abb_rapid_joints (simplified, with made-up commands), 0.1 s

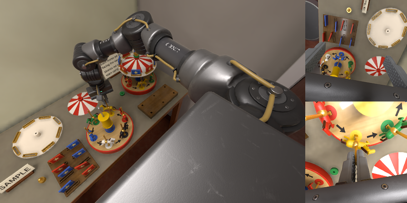R joints 89 17 -113 72 -67 5 160, 602 -189 170, 2 0 -100, 22 97 0, 5. L joints 122 15 -125 80 -70 35 -120, 600 200 422, 0 0 -100, 100 -3 0, 110. Torso joints 875. Base. Camera 103 -53 763, 43 -43 -80, -71 -71 0
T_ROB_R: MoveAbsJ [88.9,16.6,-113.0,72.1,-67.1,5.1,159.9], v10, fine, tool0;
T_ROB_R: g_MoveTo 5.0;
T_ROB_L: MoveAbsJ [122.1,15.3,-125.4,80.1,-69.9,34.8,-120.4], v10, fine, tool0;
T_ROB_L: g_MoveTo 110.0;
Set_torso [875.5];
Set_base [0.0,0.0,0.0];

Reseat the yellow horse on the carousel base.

T_ROB_R: MoveAbsJ [88.8,16.1,-114.5,71.8,-65.6,5.5,160.4], v60, fine, tool0;
T_ROB_R: g_MoveTo 0.1;
T_ROB_L: MoveAbsJ [122.1,15.4,-125.4,80.2,-69.9,34.7,-120.3], v10, fine, tool0;
